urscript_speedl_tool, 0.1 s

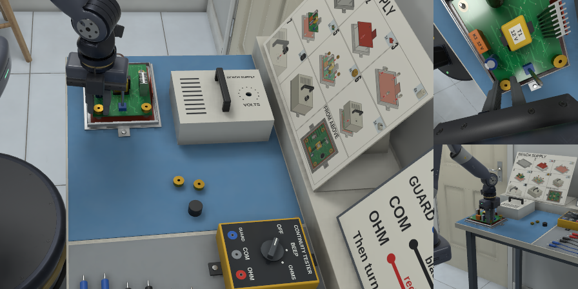R -129 851 828, -1 100 0, 100 1 0, 19. Base. Camera 886, 10 74 66, 99 -13 0

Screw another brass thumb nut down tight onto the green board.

speedl(in_tool([0.000, 0.001, -0.004, 0.00, 0.00, 0.00]), a=5)
rq_move(176)
set_base([0.000, 0.000, 0.00])
